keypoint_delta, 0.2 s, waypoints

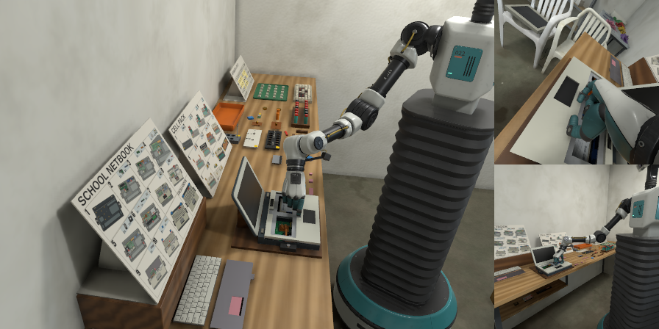R 202 774 1037, 7 100 -1, -14 0 -99, 17, tips 17 25 107, 17 70 108, 6 45 63, -10 43 56, -22 42 51. Base. Camera 810, 2 50 87, 100 -3 0

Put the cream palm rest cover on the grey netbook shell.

R500504499499500485503500515t501515494i502485494m500500500r500500500l500500500
